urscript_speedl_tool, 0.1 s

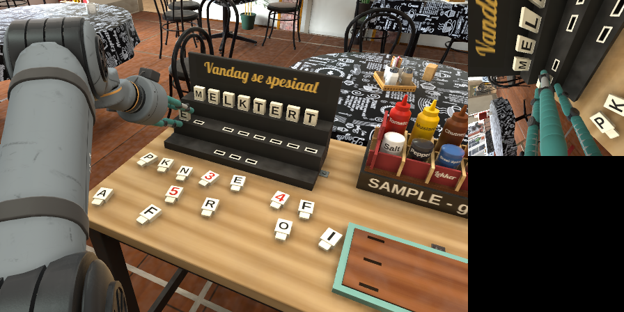R -140 421 780, 36 57 74, 67 40 -63, 39. Base. Camera 511, 0 58 81, 100 -1 0

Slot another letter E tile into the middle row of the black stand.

speedl(in_tool([-0.005, 0.004, -0.043, -0.05, -0.20, -0.08]), a=5)
rq_move(154)
set_base([0.000, 0.000, 0.00])
